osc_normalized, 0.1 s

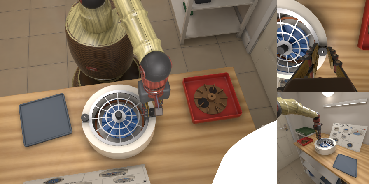R 536 399 116, 0 1 -100, -42 91 0, 25. Camera 942 459 1025, -45 -12 -88, -25 97 0

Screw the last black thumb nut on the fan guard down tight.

[0.000, 0.000, 0.000, 0.000, 0.000, 0.000, 0.74]
